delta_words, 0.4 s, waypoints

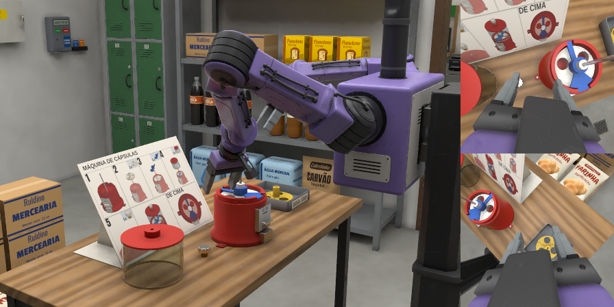R 116 374 1861, -55 82 -19, -32 0 95, 60. L -31 469 1477, -25 86 45, 87 0 50, 70. Base. Camera 1420, 0 25 97, 100 0 0

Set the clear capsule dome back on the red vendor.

R right 0 L left 115 down 13 near 120 tipnear 5 tipright 3 B500500500
